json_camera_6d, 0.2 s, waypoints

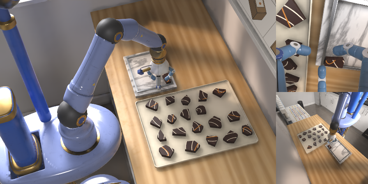R 101 -44 2012, 8 64 76, 12 -77 63, 48, tips 0 -32 132, 28 16 133, -27 16 133. Base. Camera 2428, -8 -63 -77
{"arm": {"position": [0.101, -0.044, 2.012], "rotation": [-0.989, -0.041, 0.139, 0.120, -0.766, 0.631], "gripper": 0.048, "thumb": [0.000, -0.032, 0.132], "index": [0.028, 0.016, 0.133], "middle": [-0.027, 0.016, 0.133]}, "base": [0.000, 0.000, 0.000]}

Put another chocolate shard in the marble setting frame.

{"arm": {"position": [0.092, -0.028, 2.000], "rotation": [-0.832, -0.381, 0.403, 0.549, -0.666, 0.505], "gripper": 0.048, "thumb": [0.000, -0.033, 0.132], "index": [0.028, 0.016, 0.132], "middle": [-0.027, 0.016, 0.133]}, "base": [0.000, 0.000, 0.000]}
